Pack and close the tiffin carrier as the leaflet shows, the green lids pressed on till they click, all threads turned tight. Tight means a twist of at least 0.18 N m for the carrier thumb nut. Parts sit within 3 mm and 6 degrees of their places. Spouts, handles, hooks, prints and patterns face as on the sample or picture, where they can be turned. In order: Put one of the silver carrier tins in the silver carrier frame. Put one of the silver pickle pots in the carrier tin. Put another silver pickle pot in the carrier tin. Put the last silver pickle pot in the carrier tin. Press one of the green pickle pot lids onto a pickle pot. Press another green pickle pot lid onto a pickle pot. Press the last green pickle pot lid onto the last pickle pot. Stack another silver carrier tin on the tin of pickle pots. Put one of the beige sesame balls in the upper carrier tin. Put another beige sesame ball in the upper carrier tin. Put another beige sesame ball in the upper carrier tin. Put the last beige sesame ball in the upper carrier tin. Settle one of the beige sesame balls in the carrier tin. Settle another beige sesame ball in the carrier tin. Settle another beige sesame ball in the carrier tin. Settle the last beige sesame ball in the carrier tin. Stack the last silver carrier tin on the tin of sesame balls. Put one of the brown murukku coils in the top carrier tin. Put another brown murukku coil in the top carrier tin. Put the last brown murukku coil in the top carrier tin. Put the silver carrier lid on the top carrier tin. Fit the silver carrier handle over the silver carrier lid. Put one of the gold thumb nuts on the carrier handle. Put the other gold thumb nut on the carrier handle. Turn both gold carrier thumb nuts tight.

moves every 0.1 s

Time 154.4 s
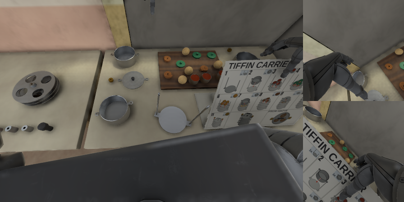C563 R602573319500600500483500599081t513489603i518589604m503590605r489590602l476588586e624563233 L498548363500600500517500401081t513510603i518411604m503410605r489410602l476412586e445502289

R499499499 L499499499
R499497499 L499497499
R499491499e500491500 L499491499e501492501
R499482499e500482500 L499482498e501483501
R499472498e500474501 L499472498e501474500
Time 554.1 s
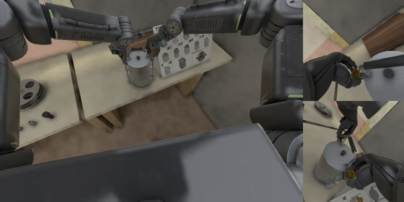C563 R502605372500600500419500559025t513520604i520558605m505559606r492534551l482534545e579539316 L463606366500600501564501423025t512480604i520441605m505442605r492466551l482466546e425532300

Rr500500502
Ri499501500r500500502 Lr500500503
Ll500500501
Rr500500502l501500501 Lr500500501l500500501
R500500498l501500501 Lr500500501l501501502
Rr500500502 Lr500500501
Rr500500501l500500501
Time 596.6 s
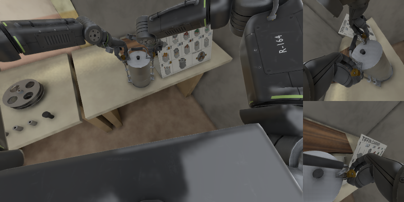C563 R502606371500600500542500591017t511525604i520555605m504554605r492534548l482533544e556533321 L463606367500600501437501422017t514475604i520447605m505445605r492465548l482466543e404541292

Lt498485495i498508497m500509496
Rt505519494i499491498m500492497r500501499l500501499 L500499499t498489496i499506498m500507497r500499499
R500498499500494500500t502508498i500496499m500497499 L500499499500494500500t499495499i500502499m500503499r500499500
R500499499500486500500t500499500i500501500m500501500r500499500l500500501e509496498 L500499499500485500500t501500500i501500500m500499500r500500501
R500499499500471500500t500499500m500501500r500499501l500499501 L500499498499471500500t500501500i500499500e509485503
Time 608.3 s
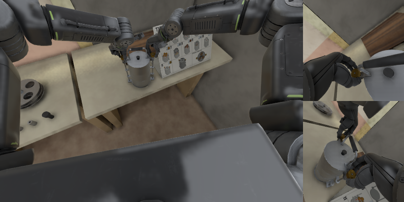C563 R501606371500600500420500561022t512521605i520556605m505556606r492534555l482533550e578538317 L462606367500600500562500422021t513478605i520445606m505444605r491467555l482467550e425533300

R499499498500517500500t501502499i500500501m500499499 L499499499500517500500t500499500i500502500m501500500
R499500498500532500500t501510498i500498499m500496498r500500499e491493502 L499499499500532500500t500491497i499505498m500503498r500499499l500500499
R500500498500547499500t502519495i499494498m500493497r500500498l500500498 L499499499500547500500t501483495i498509497m500507497r500500498l501500498e466499486
R499499498500561500500t502523492i499490496m500489495 L499499498500561499500t501477492i498511496m499510496r500500497
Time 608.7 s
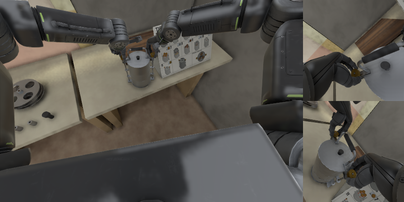C563 R501607371501600499439501579019t512524604i520555605m505556605r492534554l482533549e576535317 L463607367500600499540499408019t514477604i520446605m505445604r491466554l482467549e419532298

R499498500501570500500t502520493m500488495r500500497l501500498 L499499498500569499500m499509497l501499498e459504481
R499498500502572500500i498489496m500486494l501500498 L498499498501571499500i499511496m499509497r500500498l501500498
R499498500503570500500i498490497r500500498e448497510 L498498499502569499500i499512496r500500498
R500498499502561499500m499487495r500500498l500500498e447494507 L498498500503561499500m500510496r500500498l500500498
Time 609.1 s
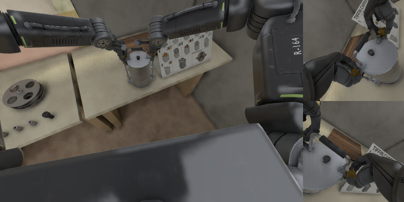C563 R501607371500600498506502600017t512524604i520553604m506555605r492534552l483533547e566534320 L463607366499600498470498405017t514475604i520446605m504445605r491467552l483467547e408534293

R500498498502543499500t503521493i499492498r500500498l500500498 L499498500503542498500t500480493r500500498l500500498
hold
Rt503518494i499493498m499489496r500500498l500501498 Lr500499498l500499498
Rt502515495m500489496
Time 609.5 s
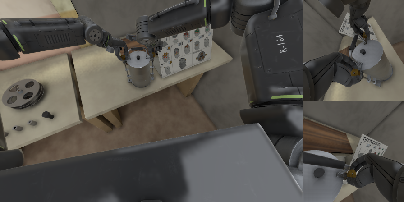C563 R501607371500600500541500591017t512525604i520554605m505555605r492534550l482533545e556532321 L463606366500600500438500421017t514475604i521447605m505445604r492467550l482467545e404540292

Rt502514496i498494498m500490496r499501498
R500498499l500501499 L500498499500501500500
Lt499479492r500499499l500499499
hold
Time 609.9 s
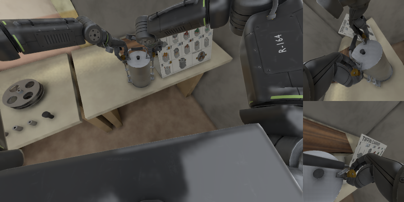C563 R501606371500600500542500591018t513524604i520554605m505555605r491534548l482534543e556532321 L463606366500600500437500422017t514475604i521447605m505446604r492466548l482466543e404540292

hold
Rr500501499l500501499
Lr500499499
R501498499
R501497499
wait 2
R500498499500492500500t501510497i500496499m500494498r500501500 L500499499500492500500t498486496i498508498m500506498
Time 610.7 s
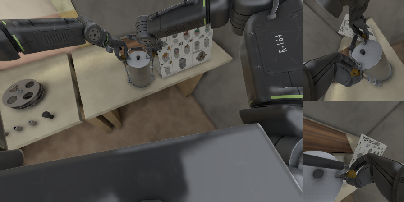C563 R501606371500600500542500591018t513524604i519554605m505555605r492535547l482535542e556532321 L463606366500600500437500422017t514475604i521447605m505446604r492464547l482465543e404540292

R500498499500483500500t500502500i500499500m500499500r500501500 L500499499500482500500t500497499i500502499m500502499e505491502
R501498499500467501500t500499500i500501500m500501500r500499500 L500499499500467500500t500501500i500499500m500499500e508488503
R501498499500453501500t500499500i500502500m500502500r500499500 L500499499500453500500t501501500i500498500m500499500
R501499499500441500500t499499500i500503500m500502500e542500492 L500499499500440500500t501502500i500498500m500498500
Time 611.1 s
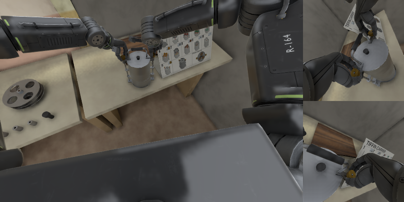C563 R501606371500600500517500599022t514521605i520555605m505556606r492535547l482535542e562532320 L463607366500600499459499409020t514477604i521445606m505443605r492464547l482465543e406537292

R501499498500432500500t499499500i500503500m500503500 L500499500501431500500t501503500i500498500m500498500
R501500498500429500500i500501500 L500498500502429500500
R501499499500431501500r500500501l500499501 L500497501502430501500i499499499e546498521
R500498500501438502500i500501500r500501504l501498502 L500497500502438501500m500501500
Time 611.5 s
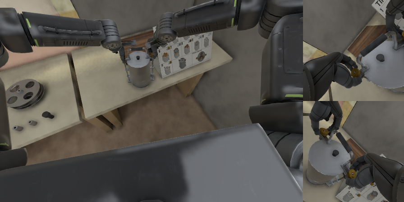C563 R501607371502600498448503586025t513520605i520557605m505559606r492535547l482535542e574533317 L462607367501600499528499404025t515480604i521443605m505441605r492464547l482465543e415535297

R500497501502456503500i500501500r500499505l500499503 L501498499501455501500t499500500i499499500r500500503l500501503
Rl500499503 Lr500501503
Rr500500502 Lt498500500r500503504l501502505
Rr500500502l501499504 Lm500499500r500501505l500500503
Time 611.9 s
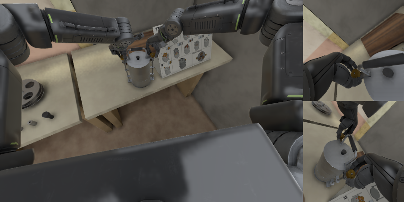C563 R501606371500600500421500561026t513520605i520558605m505559606r492534552l482533546e578538316 L462606367500600500562500422025t514480604i520442605m505442605r492465550l482466546e423535300

Lr500500503
Rr500500502l501500503 Lr500499503l500500501
Rr500500502 Lr500500502l500500501
Rl500500501
Ll500500501
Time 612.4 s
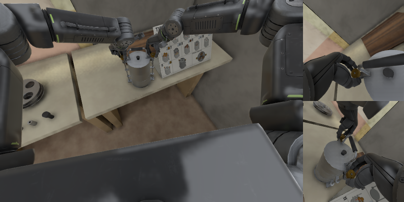C563 R502606371500600500420500560026t513520605i520558605m505559606r492534555l482533550e578538317 L463606367500600500563500422026t513480604i520442605m505441605r492466555l482467549e424535301

R499500498 Lr500500501l501501502
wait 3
R499500498500501500500t500505499i500497500m500496499 L499499499500501500500t500497500i500504500m500503500
R499500498500503500500t500506499i500496500m500494499 L499499499500503500500t500495500i500505500m500504500e499498499
R499500498500509500500t500506500i500496500m500494500 L499499499501509500500i500505500m500504500e495498498
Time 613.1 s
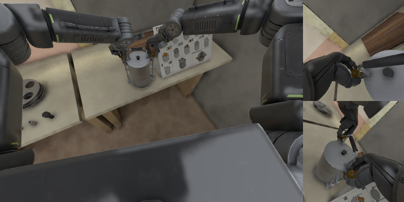C563 R501607371500600500421500561022t513522605i520556605m505556605r492534555l482533550e578538317 L462606367500600500562500422022t513478604i520444606m505443605r492466556l482467550e423535300

R499499498500517500500t500501500i500499500m499500500e493492501 L499499499501517500500t500501500i500501500m500505500
R499500498500532499500t501509497i499497499m500497498l500500499e491494502 L499499499500533500500t500493498i499504499m500503499r500500499l500500499
R499500498500547499500t503518494i499493498m500493496r500500498l500500498 L499500499500547499500t501484495i499508497m500506497r500500497l500500498
R499499499501561500500t504523492i499490497m500490496 L500500498500561499500t502477492i498511496m500508496e460501482
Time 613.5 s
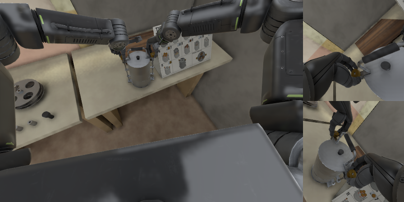C563 R501607371501600499439502579019t511524604i520556605m505556605r492534555l482533549e576535317 L462606367500600500539500408019t513477604i520446605m505445605r492466555l482467549e418534298

R498498500502570500500t504520493r500500498l501500498 L499499498500569499500m500508496l501500498
R498498500502572500500i498489497m499489496r500500498l501501498e455498511 L499499498500571500500t501478492m500509496r500500498l501500498
R498498500502570500500t505520493r500500498e447496510 L498499499501569500500t500480493i499510497r500500498
R499498500502561500500r500500498l500500498e447493507 L499498500502561499500m500511496r500500498l500500498
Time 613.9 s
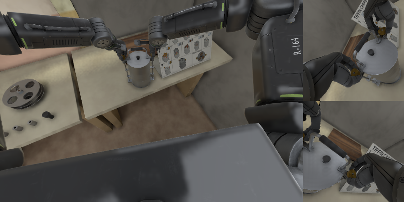C563 R501607371500600498506502600018t511524604i520555605m505555605r492534552l483534547e565534320 L463607366499600498469497405017t514474604i520446605m505444605r492466552l483467547e407536293

R500498499502543499500 L499498500503542498500r500500498l500500498
Rr500500498l500500498
L499498500502510498500m500510496r500500498l500500498
hold
